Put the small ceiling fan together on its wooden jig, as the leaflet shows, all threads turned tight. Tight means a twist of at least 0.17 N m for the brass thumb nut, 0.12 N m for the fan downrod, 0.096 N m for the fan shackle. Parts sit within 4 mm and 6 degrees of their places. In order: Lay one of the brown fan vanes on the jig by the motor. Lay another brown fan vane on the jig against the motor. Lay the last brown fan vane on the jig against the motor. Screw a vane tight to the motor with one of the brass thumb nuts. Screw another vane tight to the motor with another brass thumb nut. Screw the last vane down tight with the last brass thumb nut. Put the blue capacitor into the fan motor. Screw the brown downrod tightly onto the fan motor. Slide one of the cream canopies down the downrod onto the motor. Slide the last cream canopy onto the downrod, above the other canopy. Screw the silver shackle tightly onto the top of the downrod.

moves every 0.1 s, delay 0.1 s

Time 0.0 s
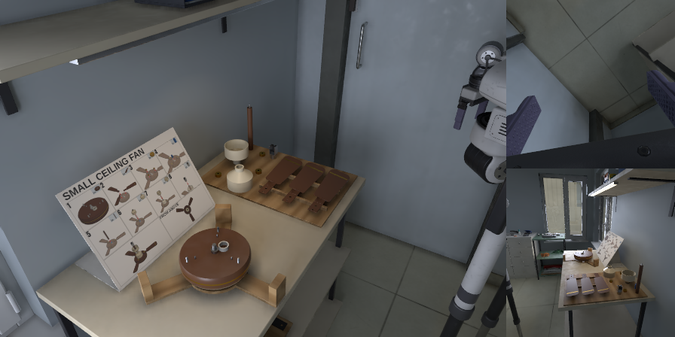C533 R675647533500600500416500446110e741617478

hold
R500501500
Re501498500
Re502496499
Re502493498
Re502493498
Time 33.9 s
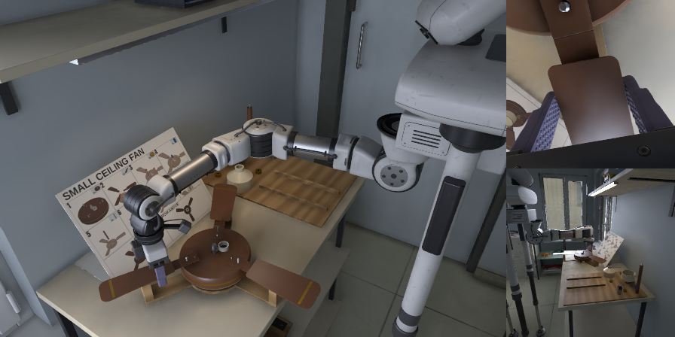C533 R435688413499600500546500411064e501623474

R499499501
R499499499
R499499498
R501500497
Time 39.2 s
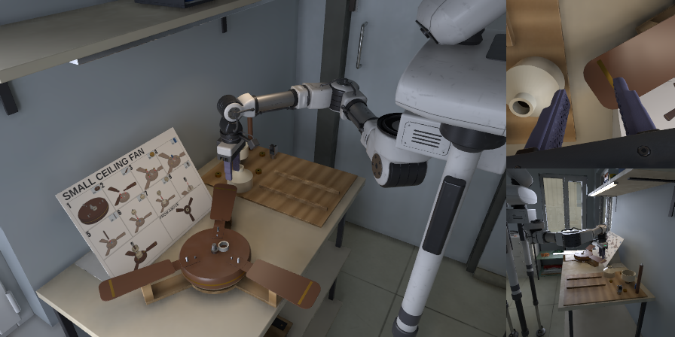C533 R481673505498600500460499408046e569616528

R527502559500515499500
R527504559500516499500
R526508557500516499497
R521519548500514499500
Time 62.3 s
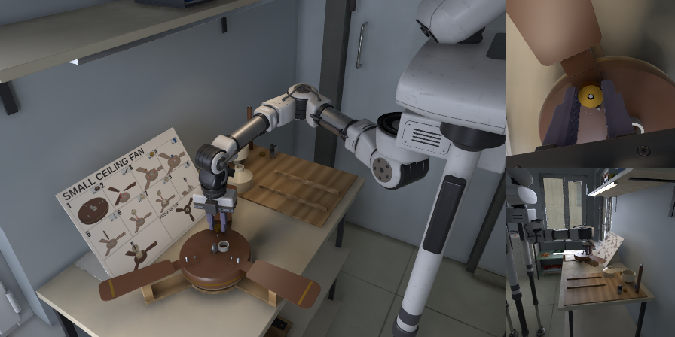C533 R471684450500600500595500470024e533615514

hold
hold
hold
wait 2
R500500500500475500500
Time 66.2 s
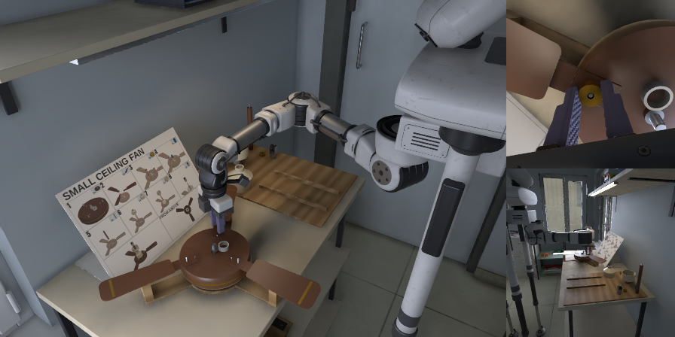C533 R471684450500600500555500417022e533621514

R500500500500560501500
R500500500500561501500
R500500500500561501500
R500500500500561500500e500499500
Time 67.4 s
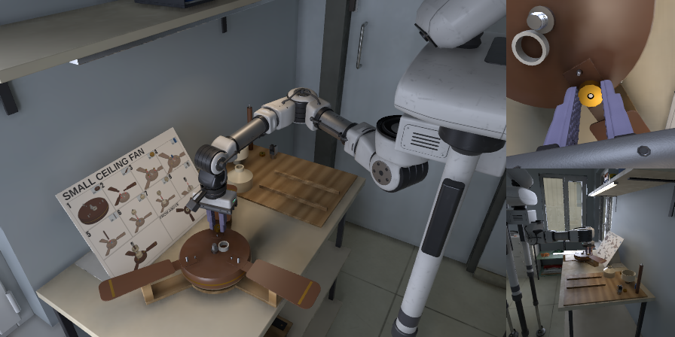C533 R471684450501600500411500546022e533618514

R500499500500562501500
R500499500500561501500
R500499500500561501500
R500499500500561501500
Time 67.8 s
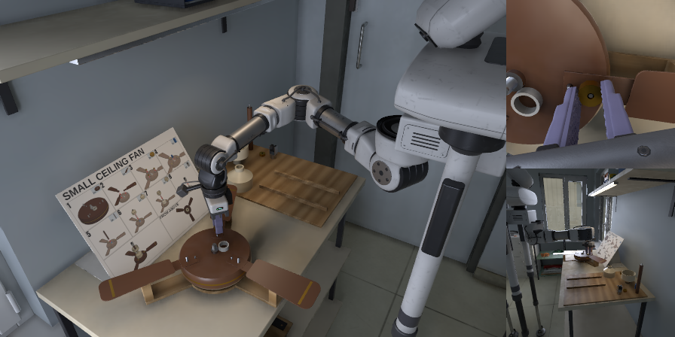C533 R471684450500600500479500598022e533616514

R500499500500561501500e501496500
R500499500500561501500
R500499500500561501500
R500499500500561501500
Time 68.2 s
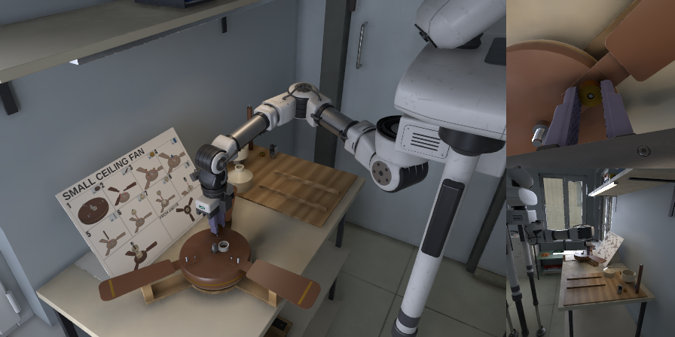C533 R471684450500600500571500570022e534613513

R500499500500561500500e500497500
R500499500500561500500
R500499500500561501500
R500499500500557501510
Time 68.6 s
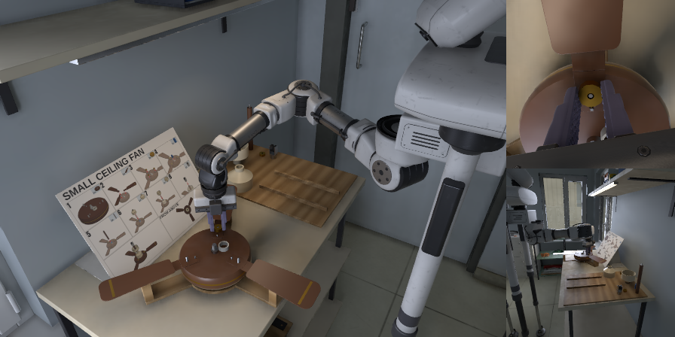C533 R471684450500600500600500501022e533612513

R500499500500537501508
hold
hold
R500500500500500500500
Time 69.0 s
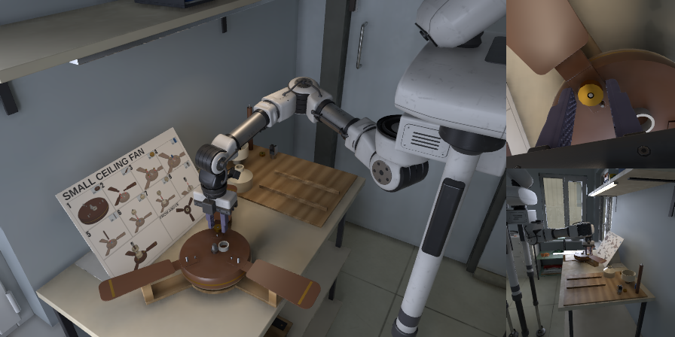C533 R471684450500600500591500458030e533609513

R500500500
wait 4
R500500500500478500500
R500500500500455500500
R500500500500445500500
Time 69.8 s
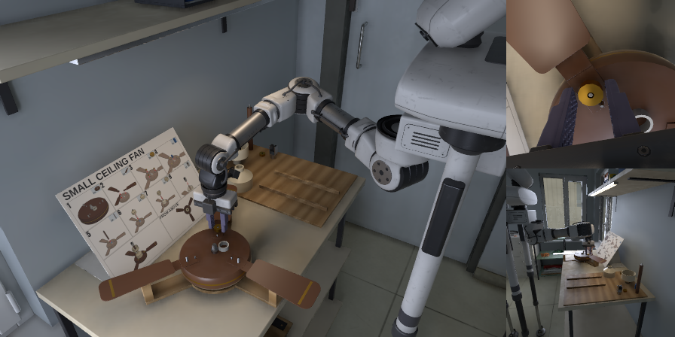C533 R471684450500600500595500469030e533609513

R500500500500444499500
R500500500501444499500
R500500500500444500500
R500500500500444500500e501508502
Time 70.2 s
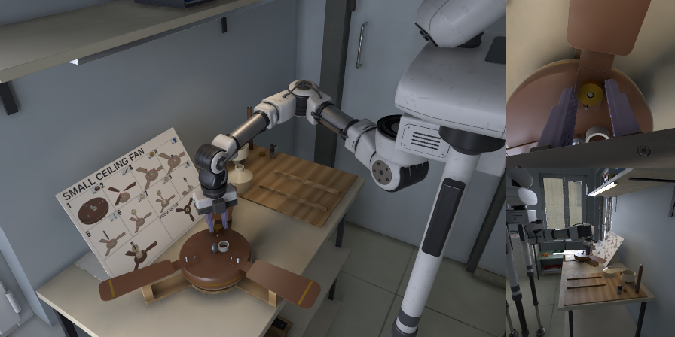C533 R471684450500600500588500547030e533612513

R500500500500444500500
R500500500500444500500
R500500500500444500500
R500500500501444500500
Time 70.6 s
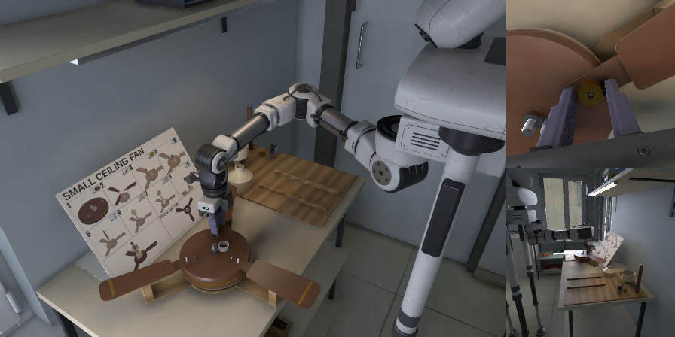C533 R471683450500600500527500596030e534614514

R500500500501444500500
R500500500500444499500
R500500500500444499500
R500500500500444500500
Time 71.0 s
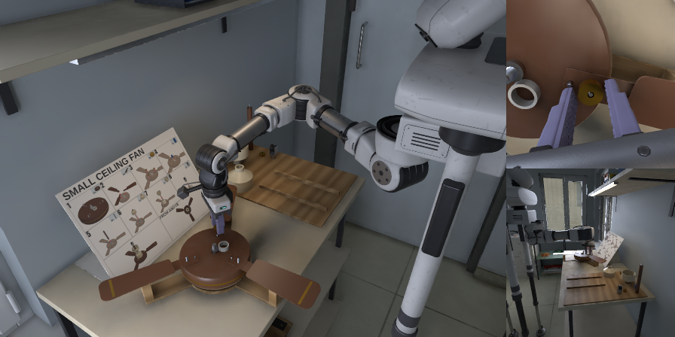C533 R471683450500600500448500586030e534616514

R500500500500443500500
R500500500500444500500e500508501
R500500500500448500470
R500501500500466500500
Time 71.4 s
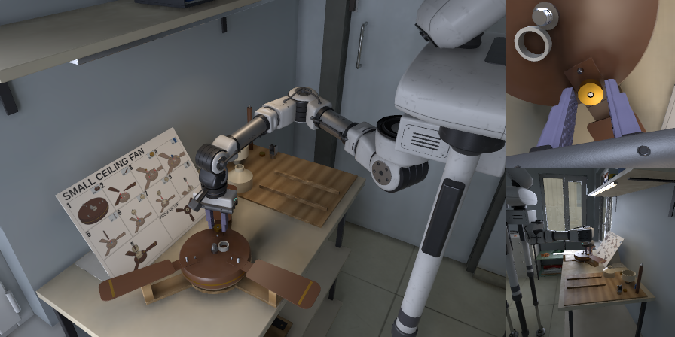C533 R471683450500600500402500521030e534618514

hold
R500500500
hold
hold
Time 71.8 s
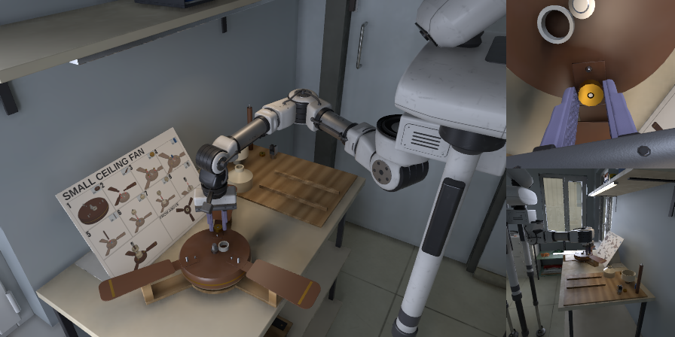C533 R471684450499600500400499491024e534619514

hold
hold
R500500500500524500500
R500500500500547500500
R500499500500558500500
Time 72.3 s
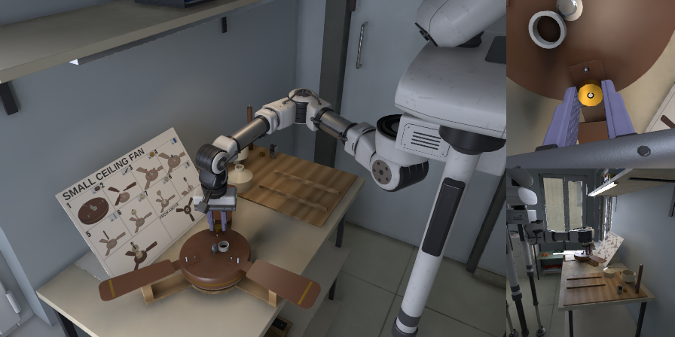C533 R471684450500600500401500514024e534618514

R500499500500559500500
R500499500500559500500
R500499500500559500500
R500499500500559501500
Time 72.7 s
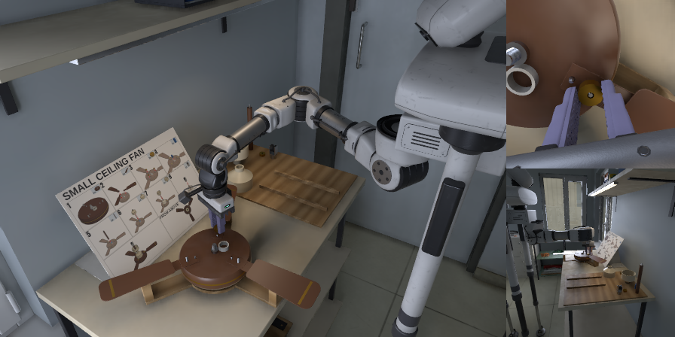C533 R471684450500600500445500583024e533616514

R500499500500559501500e501497500
R500499500500559501500
R500499500500559500500
R500499500500559500500
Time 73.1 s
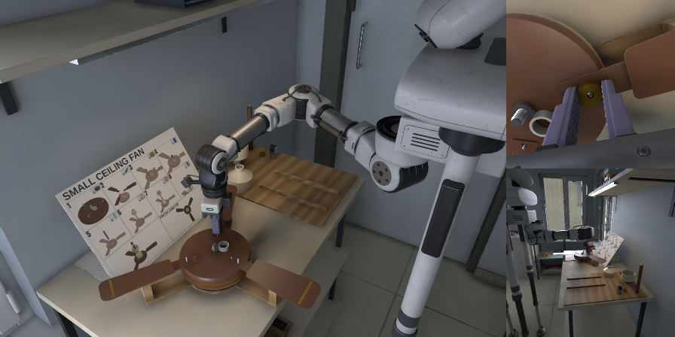C533 R471684450500600500527500596024e533615514

R500499500500559501500
R500499500500559501500e501498501
R500499500499559501500
R500499500499560501500
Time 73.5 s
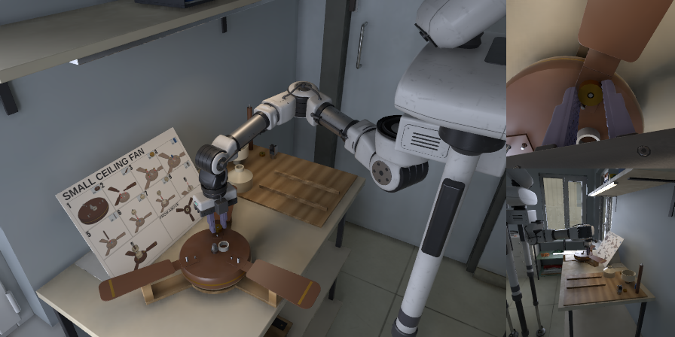C533 R471684450500600500590500544024e533613513

R500499500500556500510
R500499500500536500507
R500499500500515500500
hold
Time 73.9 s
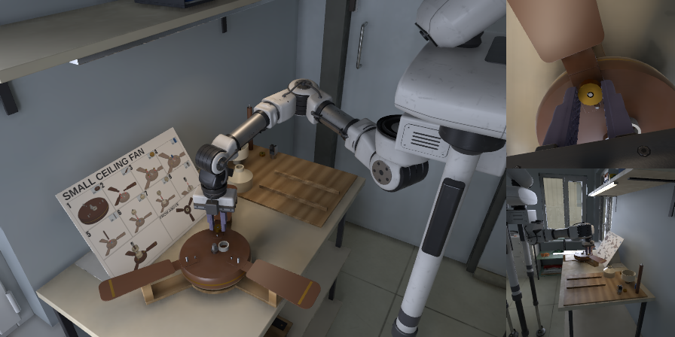C533 R471684450500600500598500483023e533611513

R500500500
hold
hold
hold
R500488500
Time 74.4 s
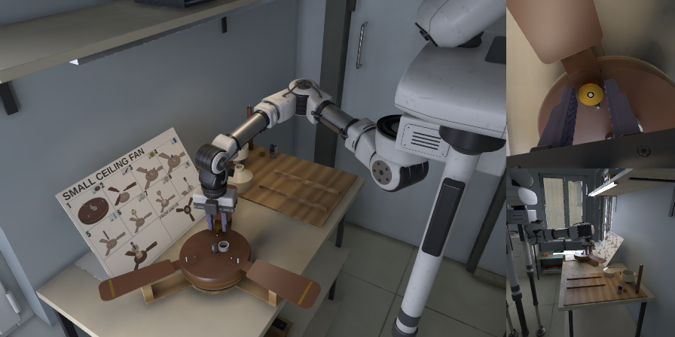C533 R471684450500600500598500481030e533611513

R500475501500499500500
R501460503500496500500
R502451506500491500500
R504454514500481500500
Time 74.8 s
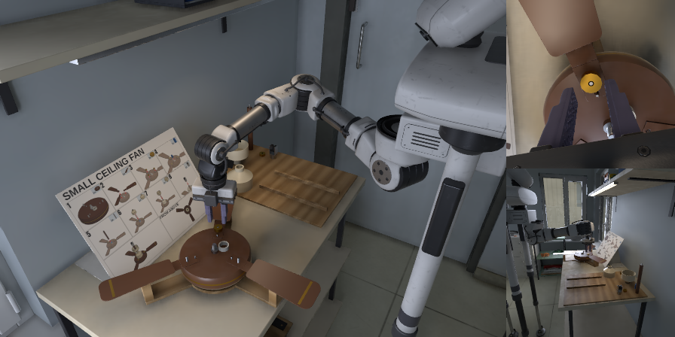C533 R471674450500600500599500483030e535606513

R506466522500472499503
R507483526500467499500
R507498527500466499504
R507507527500465500500e518516514
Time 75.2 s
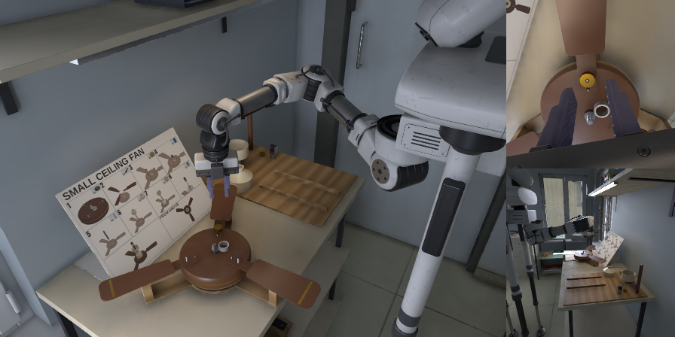C533 R473659458500600500598500519033e542601516

R507509527500465500500e517519513
R507510527500465500500
R506510528501466500500
R505511531501466500503
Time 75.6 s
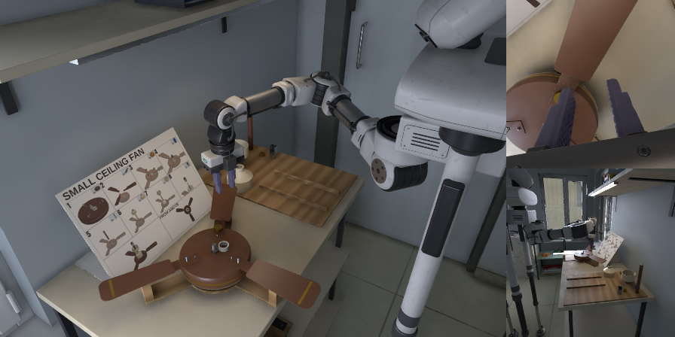C533 R476663469500600500577501564034e550608521

R503512535500465499500
R499513542500465499500
R495514550500467500500
R490515556500470500500
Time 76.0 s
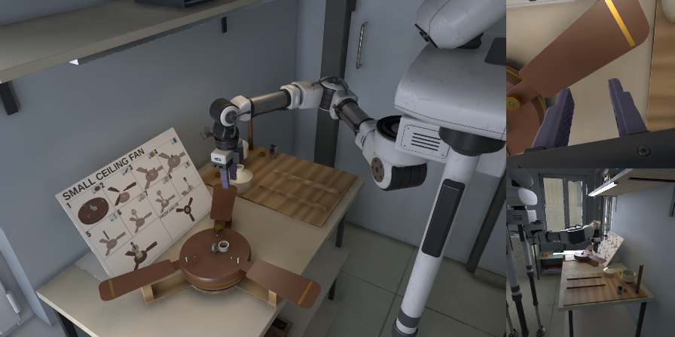C533 R478668484500600500536500593037e558614525

R486515559500475500500
R482515559501480500503
R480514559501484501500
R478514558501486501500
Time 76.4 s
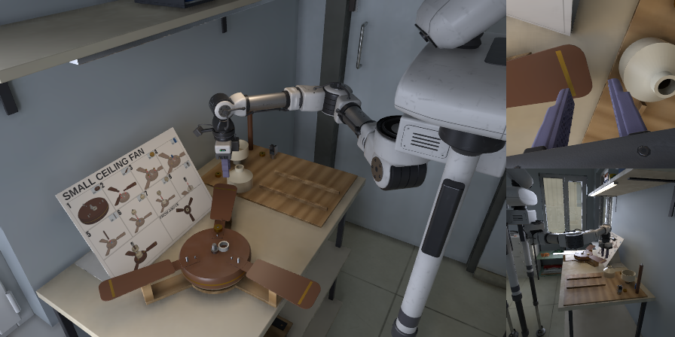C533 R473674508500600499500501600037e561619527

R477514557500488500500
R478515553500489500500
R482517546501490501500
R488520529501492501500
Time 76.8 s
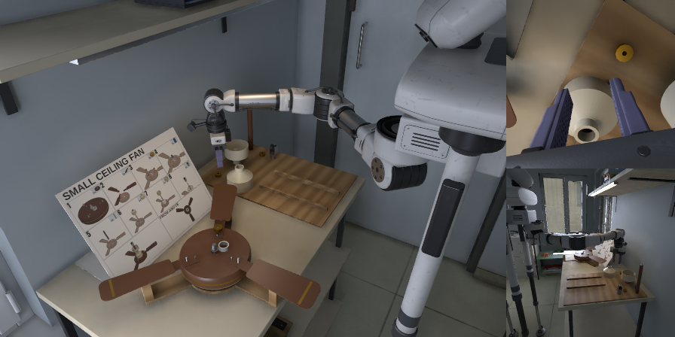C533 R464681535501600499480501598040e552624524

R493520513501495501500
R496513504
R499505501
hold
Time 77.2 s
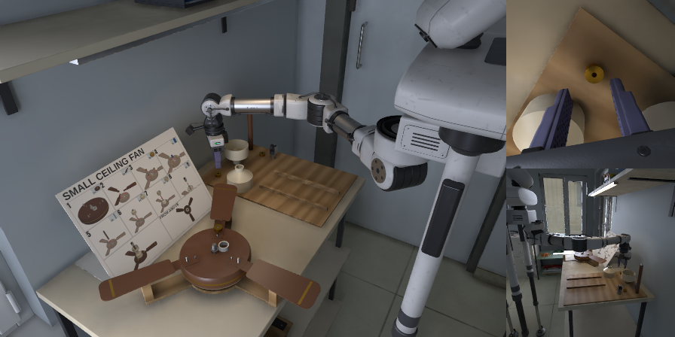C533 R462688541500600500474500596040e550626523

R500500499500500500500
R500501500
R500507501
R500515502500501500500
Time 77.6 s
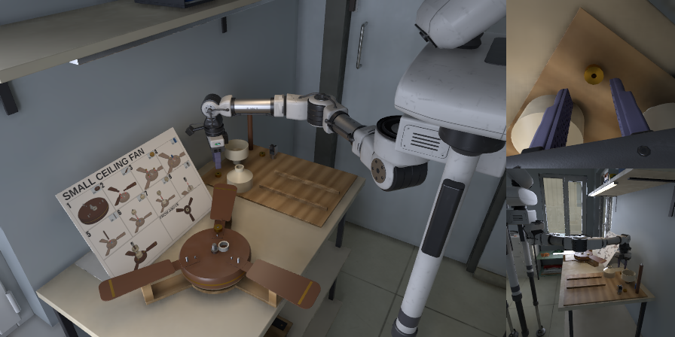C533 R462688541500600500474500596040e550627523

R500523502500502500500
R500526503
R500523502
R500516500
